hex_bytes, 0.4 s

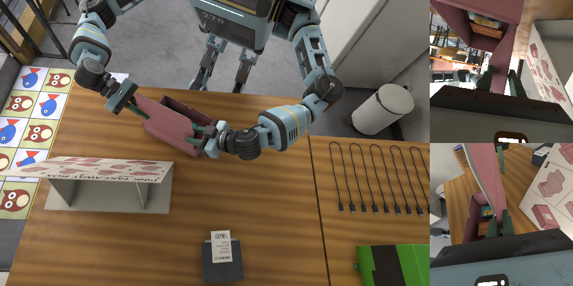R -173 724 427, 78 51 -35, -41 0 -91, 7. L -21 724 356, -78 51 36, -42 0 -91, 32. Base. Camera 889, 7 91 41, 100 -8 0

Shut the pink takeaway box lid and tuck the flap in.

800800800800800800FFC7AD7F888F7FE7EC811FF1800800800
